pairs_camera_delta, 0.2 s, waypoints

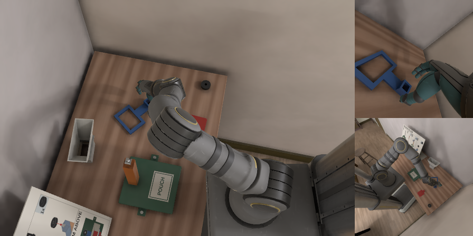R -100 -67 1247, -3 40 91, -67 -69 28, 58, tips 12 4 104, 18 74 105, 3 74 106. Base. Camera 1166, 3 -40 -91

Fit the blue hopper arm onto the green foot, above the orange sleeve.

position x=+0 y=+1 z=+3 rotation rx=+0.2 ry=-0.1 rz=-0.6 grip=-1 thumb thumb_x=+1 thumb_y=+1 thumb_z=+0 index index_x=+0 index_y=-1 index_z=+0 middle middle_x=+0 middle_y=-1 middle_z=+0 | base forward=+0 left=+0 turn_left=+0.0
